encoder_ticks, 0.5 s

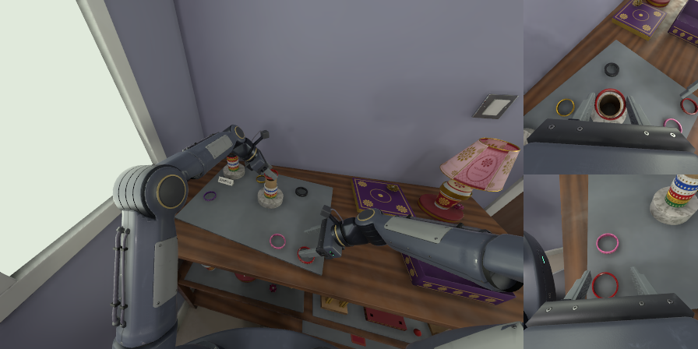R joints 2 6 -4 126 32 39 79, 380 -134 60, 23 60 -76, 93 -36 0, 72. L joints -20 44 -8 59 23 62 112, 625 -17 167, 20 -61 -76, -95 -31 -1, 57. Torso joints 372. Base. Camera 59 2 598, 79 3 -62, 3 -100 0
2071,2120,2008,3485,2409,2495,2950,72,1818,2552,1953,2715,2311,2757,3327,57,372,0,0,2048

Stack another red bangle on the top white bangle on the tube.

2087,2110,1998,3516,2418,2490,2909,72,1819,2553,1955,2720,2313,2751,3324,47,372,0,0,2048
